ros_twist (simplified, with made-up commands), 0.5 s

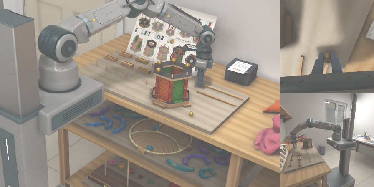R 658 -289 40, 0 0 -100, 94 34 0, 17. Base. Camera -1044 -1118 1027, 72 49 -50, 58 -81 5

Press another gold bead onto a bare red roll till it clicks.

twist: {linear: {x: -0.047, y: -0.007, z: 0.183}, angular: {x: 0.00, y: 0.00, z: 0.00}}
gripper: {position: 0.000}
cmd_vel: {linear: {x: 0.000, y: 0.000}, angular: {z: 0.000}}
